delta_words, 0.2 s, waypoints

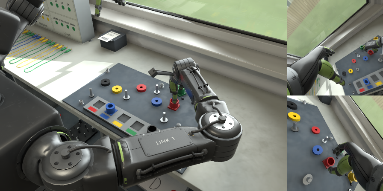R 108 631 739, -1 100 -1, 4 1 100, 51, tips 15 14 124, 23 79 126, 6 80 125, -10 40 66, -22 39 59. L -116 284 785, 0 100 0, -61 0 -79, 96, tips 15 12 123, 21 -106 124, 4 -106 125, -13 -107 122, -28 -104 102. Base. Camera 709, -2 65 76, 100 2 0

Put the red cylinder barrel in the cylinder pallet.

R right 4 down 8 away 1 tipaway 0 close 1t500500500i500500500m500500500r500500500l500500500 L right 0 tipaway 0 B500500500
